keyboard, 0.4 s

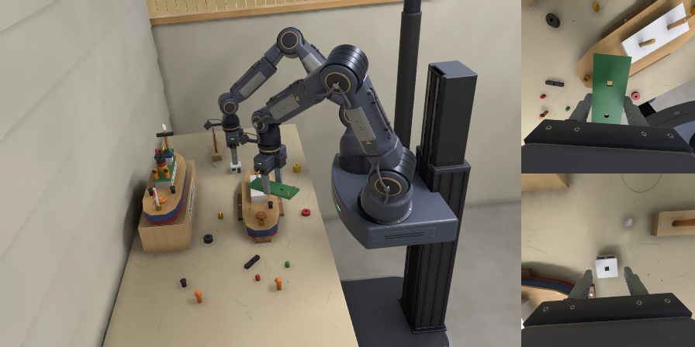R -171 854 1581, 0 100 0, -9 0 100, 58. L -25 756 1200, 0 100 -1, 56 0 83, 57. Base. Camera 914, -4 51 86, 100 8 0

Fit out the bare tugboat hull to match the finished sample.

R> f1 L> a27 r8 w75 e28 x13
